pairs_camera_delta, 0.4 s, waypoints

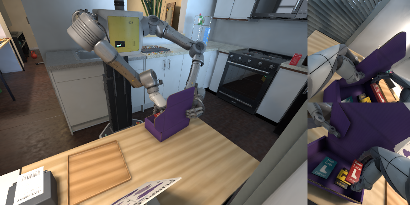R 39 83 798, -6 85 53, 60 45 -66, 78, tips 11 3 134, 25 97 135, 6 97 135, -11 91 131. L 194 58 799, -84 39 -36, -53 -47 71, 3, tips 15 -28 134, 25 -48 133, 7 -48 133, -11 -52 132. Base. Camera 1397, 5 -84 -53

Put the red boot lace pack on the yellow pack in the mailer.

R: position x=+3 y=+44 z=+32 rotation rx=+0.0 ry=+0.2 rz=-0.4 grip=-15 thumb thumb_x=+2 thumb_y=+33 thumb_z=-3 index index_x=-2 index_y=-22 index_z=-1 middle middle_x=+0 middle_y=-12 middle_z=-1 ring ring_x=+0 ring_y=+0 ring_z=+0 | L: position x=-1 y=+0 z=-1 rotation rx=+0.0 ry=+0.1 rz=+0.0 grip=-3 thumb thumb_x=+1 thumb_y=-30 thumb_z=-10 index index_x=-5 index_y=+12 index_z=-6 middle middle_x=-2 middle_y=+11 middle_z=-8 ring ring_x=+0 ring_y=+0 ring_z=+0 | base forward=+0 left=+0 turn_left=+0.0
